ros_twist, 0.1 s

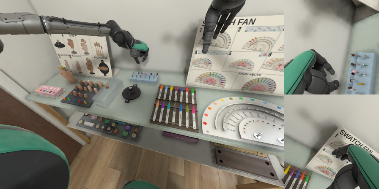R 602 4 257, 0 0 -100, 100 0 0, 96, tips 15 -12 123, 21 106 124, 4 106 125, -13 107 122, -28 104 102. L 660 286 123, 26 24 -93, -81 58 -8, 6, tips 15 -31 124, 15 -62 125, 6 -43 75, -10 -40 66, -22 -39 59. Camera 181 37 405, 61 35 -71, 40 -91 -10

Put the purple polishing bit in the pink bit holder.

right_twist: {linear: {x: 0.000, y: 0.000, z: 0.000}, angular: {x: 0.00, y: 0.00, z: 0.00}}
right_gripper: {position: 0.096}
right_thumb: {thumb_x: 0.000, thumb_y: 0.000, thumb_z: 0.000}
right_index: {index_x: 0.000, index_y: 0.000, index_z: 0.000}
right_middle: {middle_x: 0.000, middle_y: 0.000, middle_z: 0.000}
right_ring: {ring_x: 0.000, ring_y: 0.000, ring_z: 0.000}
right_little: {little_x: 0.000, little_y: 0.000, little_z: 0.000}
left_twist: {linear: {x: 0.015, y: -0.061, z: -0.021}, angular: {x: 0.00, y: 0.00, z: 0.04}}
left_gripper: {position: 0.008}
left_thumb: {thumb_x: 0.000, thumb_y: 0.000, thumb_z: 0.000}
left_index: {index_x: 0.000, index_y: 0.000, index_z: 0.000}
left_middle: {middle_x: 0.000, middle_y: 0.000, middle_z: 0.000}
left_ring: {ring_x: 0.000, ring_y: 0.000, ring_z: 0.000}
left_little: {little_x: 0.000, little_y: 0.000, little_z: 0.000}
